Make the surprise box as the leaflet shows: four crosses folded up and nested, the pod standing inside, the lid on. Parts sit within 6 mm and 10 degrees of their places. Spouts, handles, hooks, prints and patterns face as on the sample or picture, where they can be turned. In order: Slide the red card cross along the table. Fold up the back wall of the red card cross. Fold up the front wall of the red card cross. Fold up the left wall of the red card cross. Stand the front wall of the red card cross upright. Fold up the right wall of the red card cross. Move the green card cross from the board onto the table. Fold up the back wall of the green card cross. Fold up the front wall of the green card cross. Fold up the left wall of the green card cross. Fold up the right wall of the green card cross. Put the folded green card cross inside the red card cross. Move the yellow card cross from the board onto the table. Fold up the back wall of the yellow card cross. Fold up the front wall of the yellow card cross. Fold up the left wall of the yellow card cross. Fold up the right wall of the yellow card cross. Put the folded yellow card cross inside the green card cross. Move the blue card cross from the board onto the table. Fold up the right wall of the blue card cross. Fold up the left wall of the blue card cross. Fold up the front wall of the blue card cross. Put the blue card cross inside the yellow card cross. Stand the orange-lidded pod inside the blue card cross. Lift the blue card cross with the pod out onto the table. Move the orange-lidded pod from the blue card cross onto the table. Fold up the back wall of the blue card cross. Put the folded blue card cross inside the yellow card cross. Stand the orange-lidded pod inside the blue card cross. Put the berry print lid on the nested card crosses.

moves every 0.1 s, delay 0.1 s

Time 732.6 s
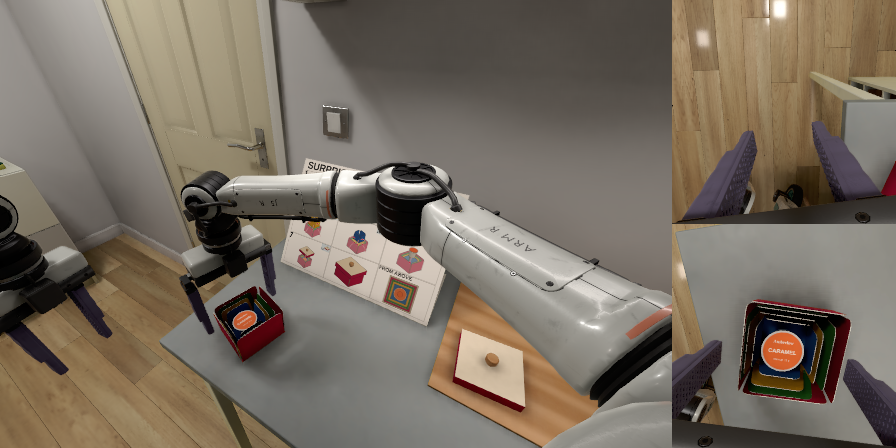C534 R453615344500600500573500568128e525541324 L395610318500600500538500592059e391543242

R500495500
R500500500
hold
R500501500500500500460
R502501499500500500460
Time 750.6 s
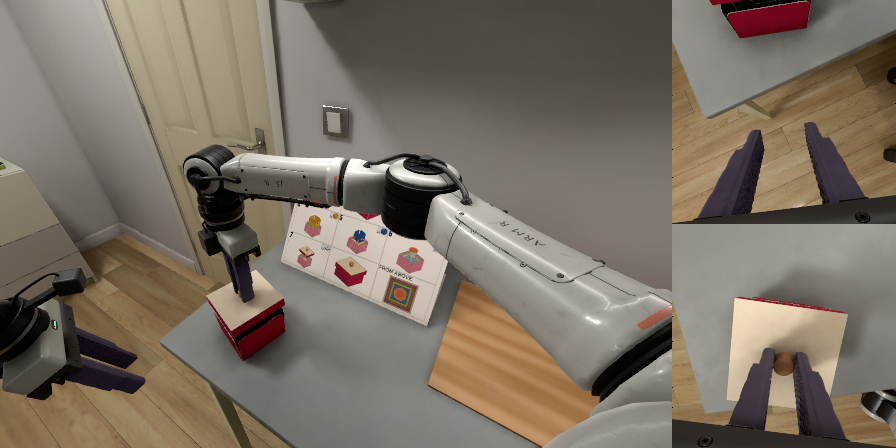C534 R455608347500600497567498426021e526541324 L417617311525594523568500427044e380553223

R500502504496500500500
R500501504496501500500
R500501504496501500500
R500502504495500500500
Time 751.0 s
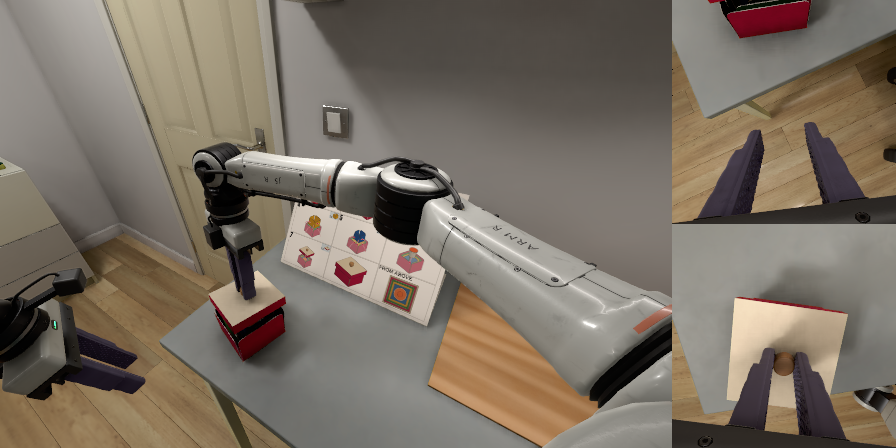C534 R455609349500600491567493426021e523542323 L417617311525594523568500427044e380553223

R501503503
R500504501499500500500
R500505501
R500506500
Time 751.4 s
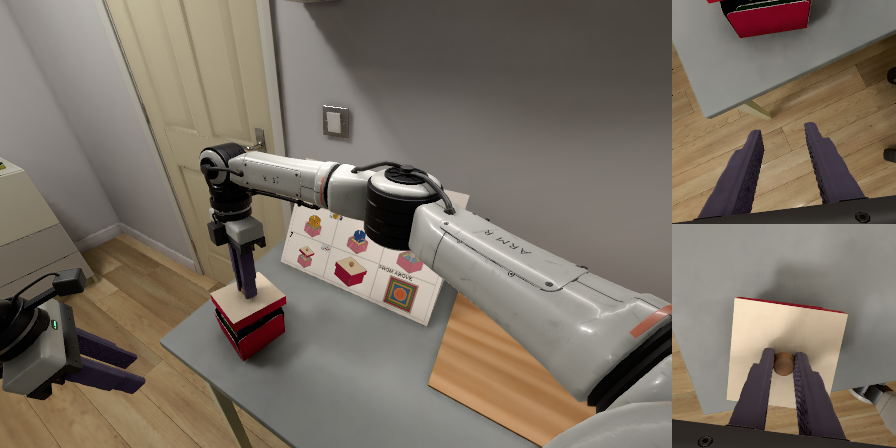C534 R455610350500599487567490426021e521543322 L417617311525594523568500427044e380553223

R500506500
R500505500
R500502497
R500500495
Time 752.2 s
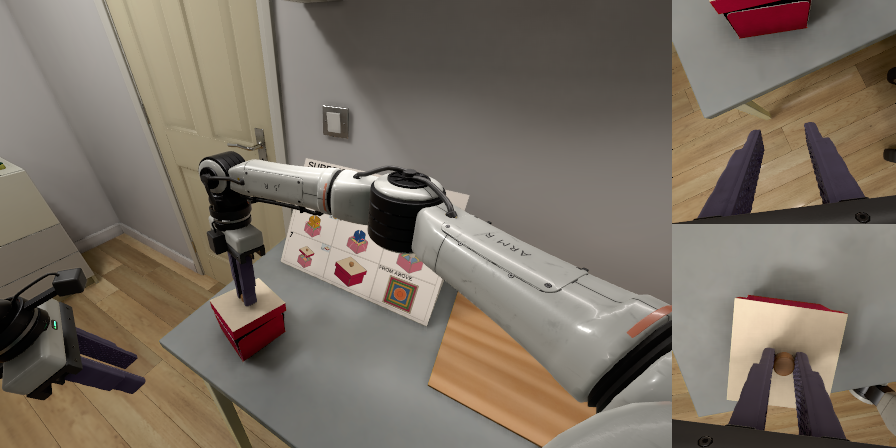C534 R455613347500599487567490426021e523544323 L417617311525594523568500427044e380553223

R500500495
R500501495501500500500
R500503497504500500500
R500504498506500500500
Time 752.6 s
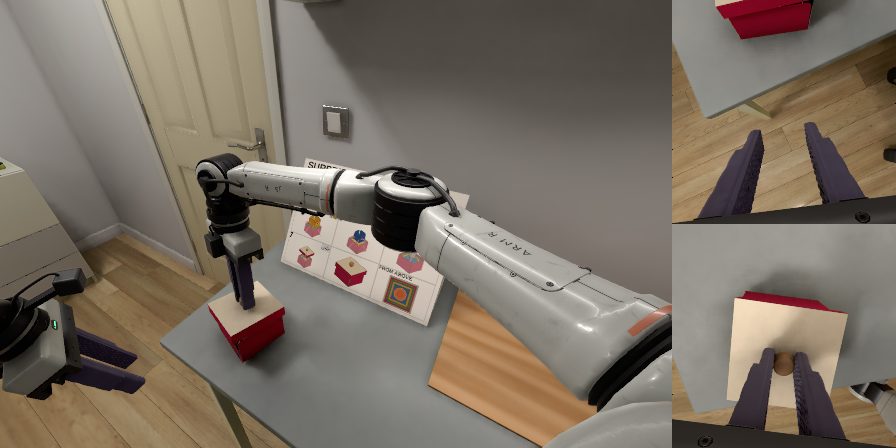C534 R455613345500599488567492426021e525544323 L417617311525594523568500427044e380553223

R499504498507500500500
R500504499507500500500
R500504499505500500500
R500504501502500500500
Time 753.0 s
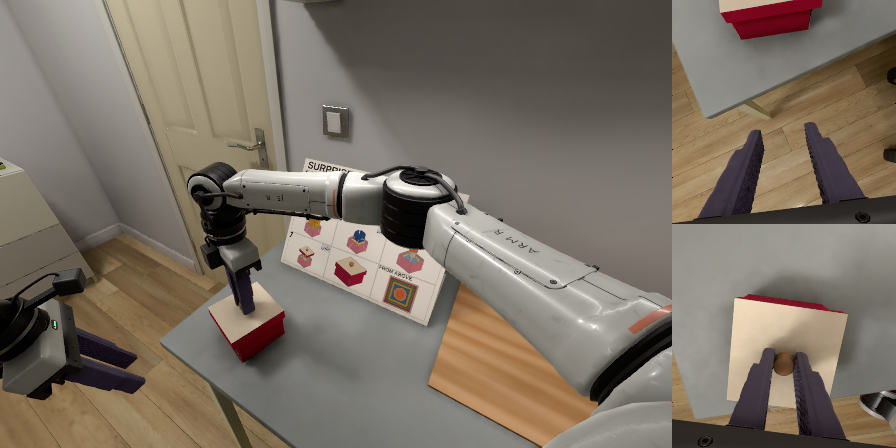C534 R455615344500600499567499426021e527544325 L417617312525594523568500427044e380553223

R500504503
R500505504
R500505503
R500505501501500500500
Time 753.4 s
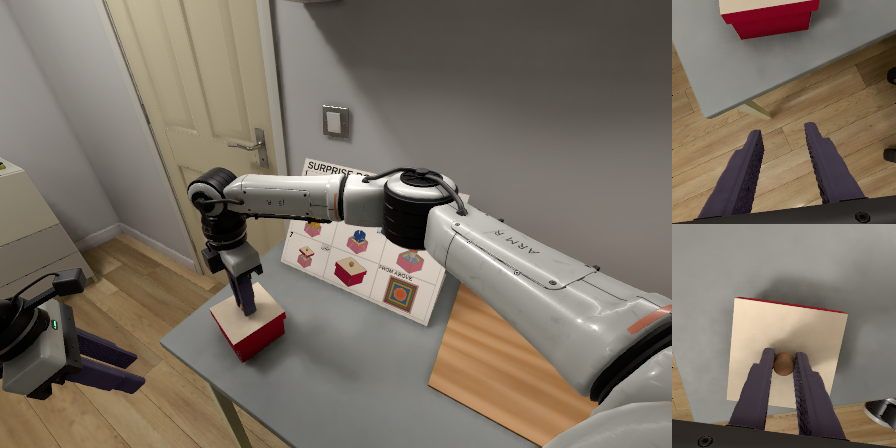C534 R455617345500600500567500426021e527545324 L417617311525594523568500427044e380553223

R500505500
R500505500
R500505500
R500500500
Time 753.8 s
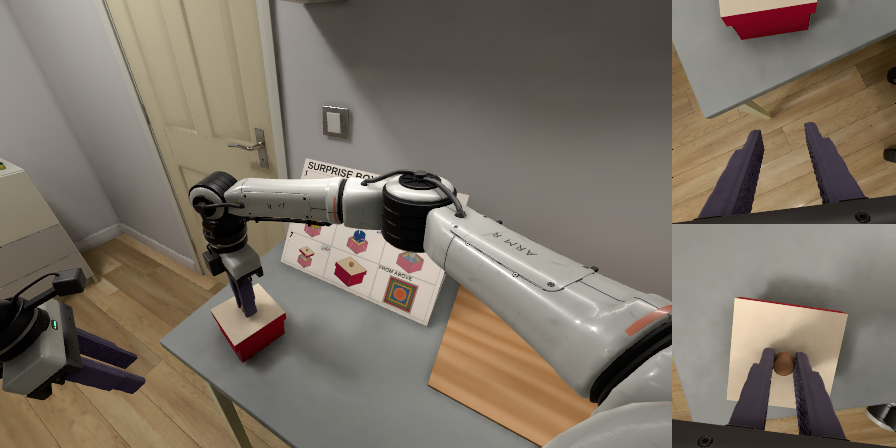C534 R455618346500600501567501426021e527546324 L417617312525594523568500427044e380553223

hold
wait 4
R500500500500500500529
hold
hold
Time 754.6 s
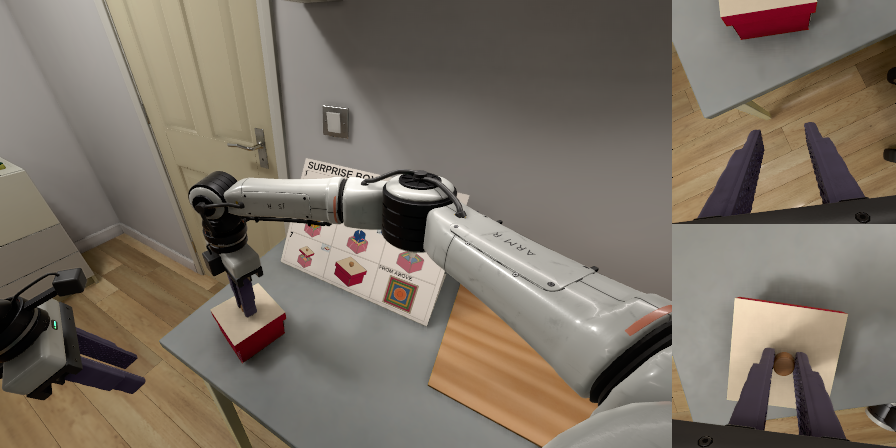C534 R455618346500600501567501426021e527545324 L417617311525594523568500427044e380553223

hold
hold
hold
R500499499
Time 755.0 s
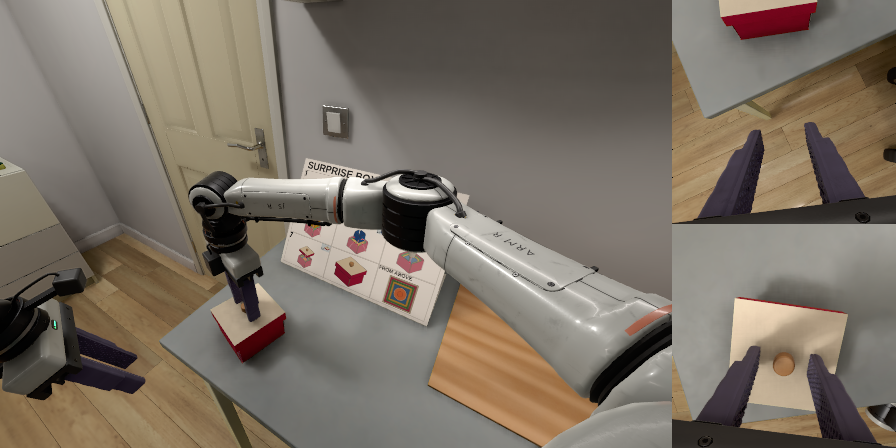C534 R455618346500600501567501426050e527545324 L417617312525594523568500427044e380553223

R500493499
R502484499
R507472496
R515465491
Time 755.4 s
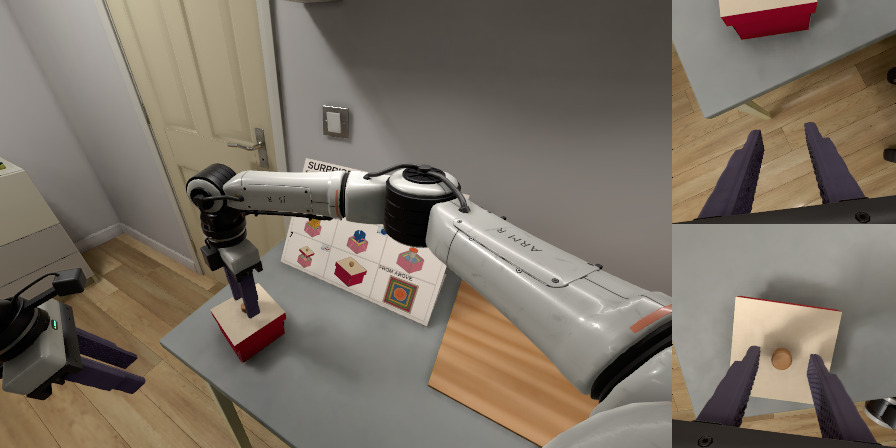C534 R456613345500600501567500426050e528544325 L417617311525594523568500427044e380553223

R528472482
R538484475
R538491475
R533493478
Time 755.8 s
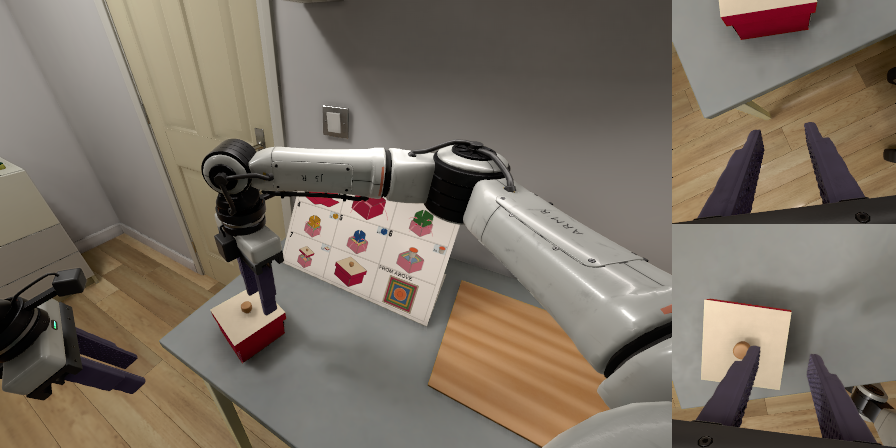C534 R470602335499600501567502426050e546538329 L417617311525594523568500427044e380553223

R524495484
R515498490
R507500495
hold
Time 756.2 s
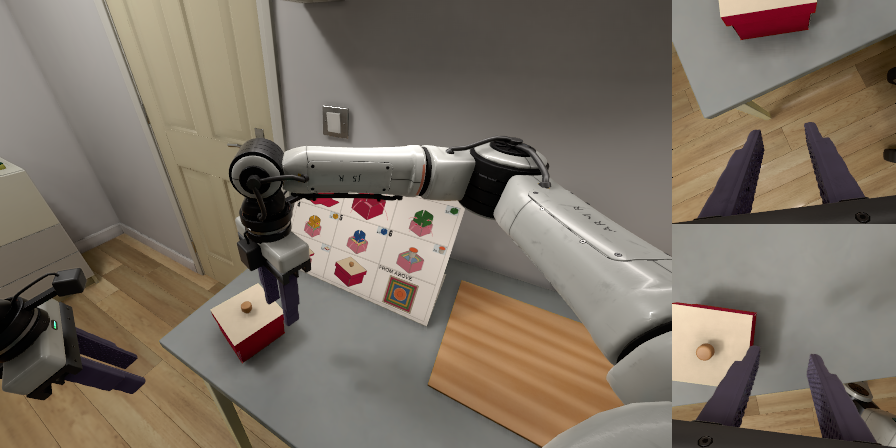C534 R478601330499600501567501426050e553537330 L417617311525594523568500427044e380553223

hold
hold
hold
hold
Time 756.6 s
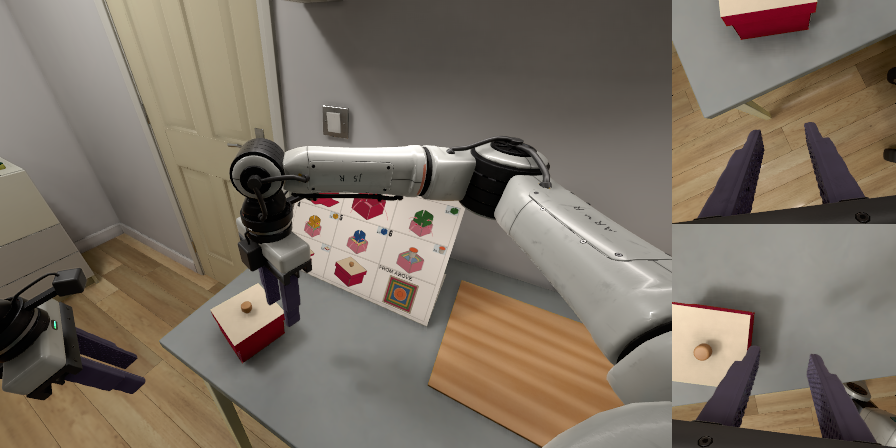C534 R478601330500600501567501426050e553537330 L417617311525594523568500427044e380553223

hold
hold
hold
hold
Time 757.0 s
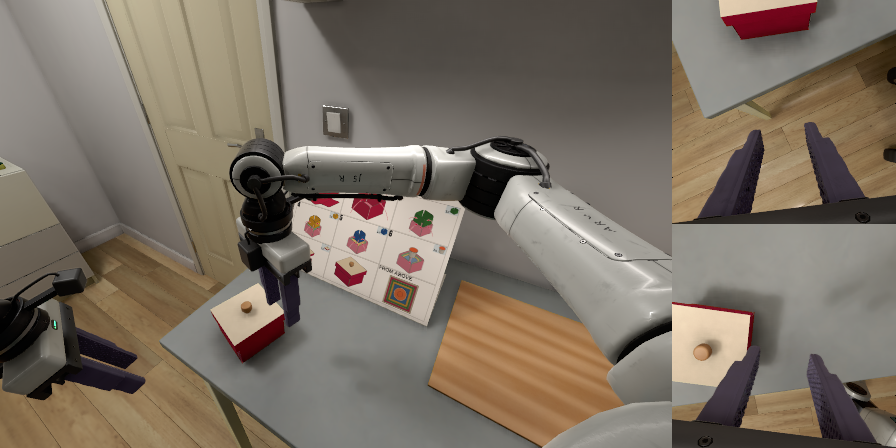C534 R478601330500600500567500426050e553537330 L417617311525594523568500427044e380553223

hold
hold
hold
hold
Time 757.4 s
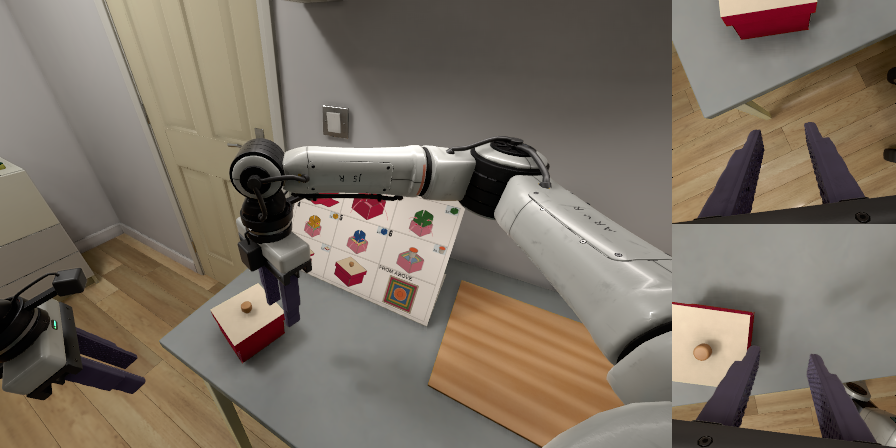C534 R478601330500600500567500426050e553537330 L417617312525594523568500427044e380553223

done
